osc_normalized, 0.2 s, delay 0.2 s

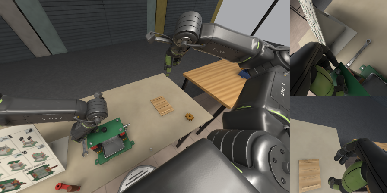R 414 -336 1156, 1 1 -100, 82 -57 1, 38, tips 15 21 124, 23 74 125, 6 73 125, -10 40 66, -21 39 59. L 386 111 954, 0 0 -100, -31 -95 0, 11, tips 18 -29 106, 17 -66 108, 6 -44 74, -10 -40 66, -22 -40 59. Base. Head -28 47. Camera 93 -40 1423, 60 -32 -73, -47 -88 0

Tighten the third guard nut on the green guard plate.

[0.001, 0.003, 0.001, 0.000, 0.000, 0.000, 0.21, 0.000, 0.000, 0.000, 0.000, 0.000, 0.000, 0.000, 0.000, 0.000, 0.000, 0.000, 0.000, 0.000, 0.000, 0.000, 0.002, -0.003, 0.002, 0.001, -0.002, 0.689, 0.77, 0.000, 0.000, 0.000, 0.000, 0.000, 0.000, 0.000, 0.000, 0.000, 0.000, 0.000, 0.000, 0.000, 0.000, 0.000, 0.000, 0.000, 0.000, 0.000, 0.000]
